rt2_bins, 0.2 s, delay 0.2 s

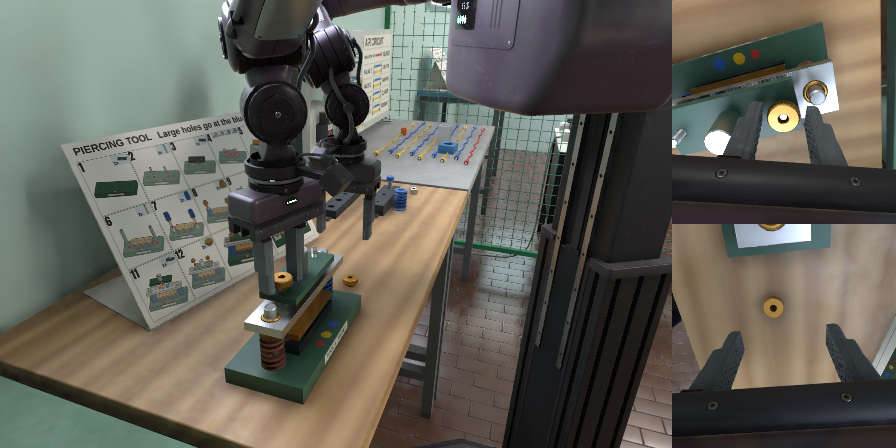R 269 -153 108, 0 0 -100, 85 -52 0, 72. L 391 44 134, 0 0 -100, 78 62 0, 37. Base. Camera 422 571 427, -17 -90 -39, -98 19 0

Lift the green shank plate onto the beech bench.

0 128 128 128 128 128 128 87 128 128 128 128 127 43 170 128 128 128
